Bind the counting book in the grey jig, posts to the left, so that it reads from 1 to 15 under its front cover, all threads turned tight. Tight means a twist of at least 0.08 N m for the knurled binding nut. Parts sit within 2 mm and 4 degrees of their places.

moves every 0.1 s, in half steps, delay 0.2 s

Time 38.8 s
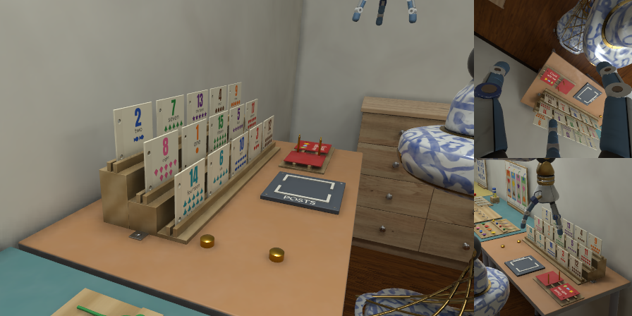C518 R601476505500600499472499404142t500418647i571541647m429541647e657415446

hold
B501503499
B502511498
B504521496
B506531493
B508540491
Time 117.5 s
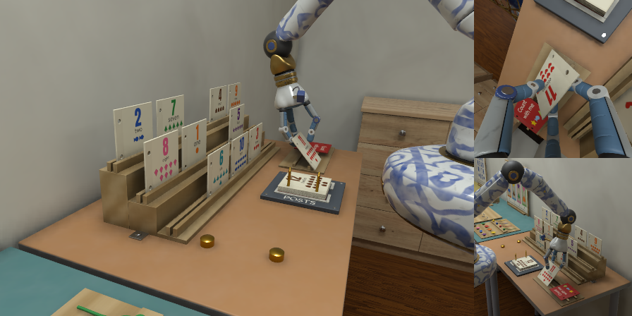C518 R546558471532594487412534534034t500475647i522513646m478512646e573442440

R484520507t500493500i506504500m494503500
R484498507502500504500t500498500i502502500m498501500
R504490498509500518500t500493500i507504500m493504500
R530492489513500533500t500489500i510505500m490506500
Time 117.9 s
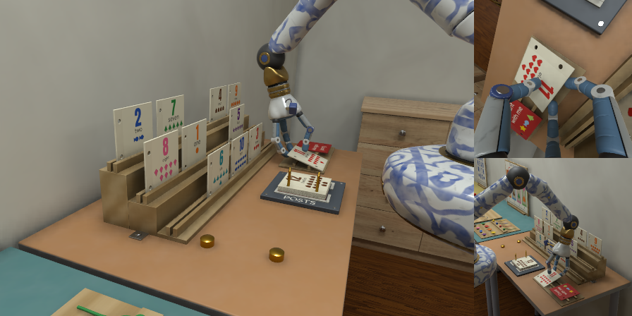C518 R543564472532594488412534534046t500468647i527516647m473515646e569448443

R543496484516500541500t500484500i514508500m486508500
R541500484516500541500t500483500i515509500m485509500
R528502489509500526500t500483500i516509500m484509500
R512500498502500510500t500483500i516509500m484509500
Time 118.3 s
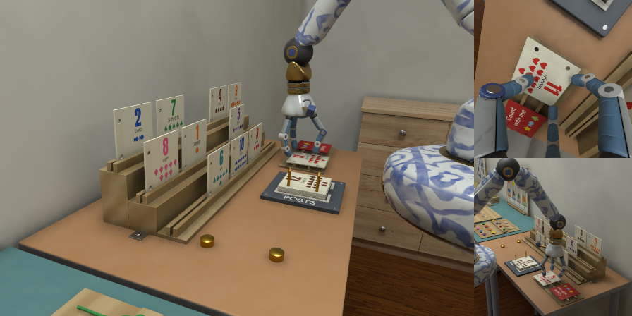C518 R549563470504600499407504536079t500452647i541524647m459523647e583435438

Rt500482500i516509500m484509500
R500500500t500486500i512507500m488507500
hold
hold
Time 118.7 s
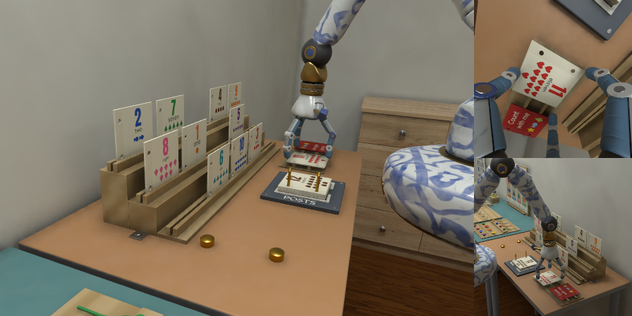C518 R550564469500600500407500536119t500432647i558534647m442533647e585433438

hold
R504518498
R506536494t500506500i499499500m501499500
R502530496t500512500i494497500m506497500
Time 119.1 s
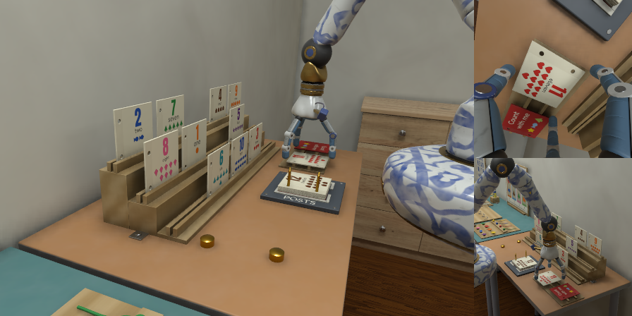C518 R550564469500600500407500536129t500427647i563536647m437536647e585434438

Rt500512500i491495500m509495500
Ri491495499m509495499
R502500500t500504500i496498500m504498500
Rt500495500
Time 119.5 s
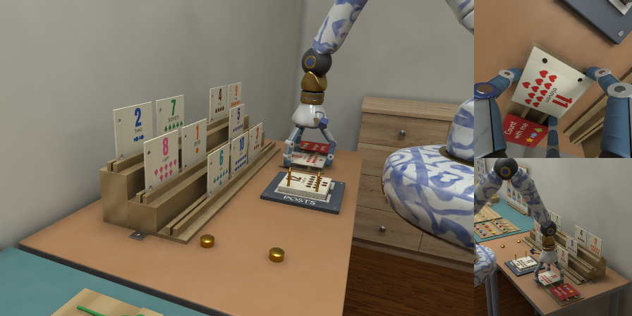C518 R551569468500600500407500536112t500438647i557533647m443532647e583436440

Rt500499501i493496502m508496502
Rt500501501i492496502
Ri492496501m508496501
R498494496m508497501
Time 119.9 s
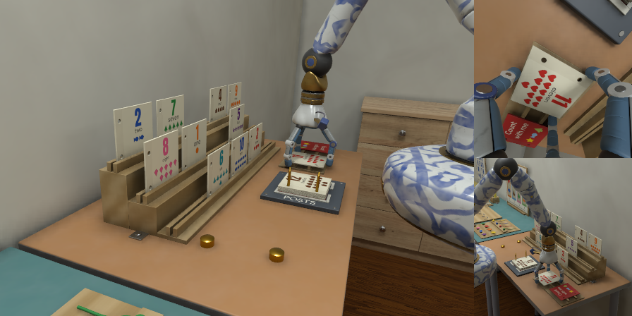C518 R551569468500600500407500536112t500436648i556531647m444531647e583436440

R493462476
R486432449i492498501
R481432417
R478452393
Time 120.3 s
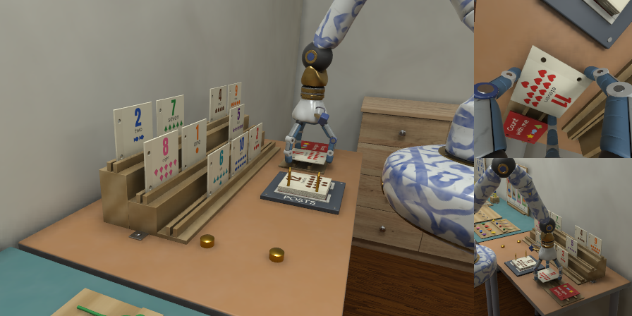C518 R550564465500600500407500536111t500436648i556530647m444530647e584434438

R477472377498500498500
R477484375
R482492395
R487494420
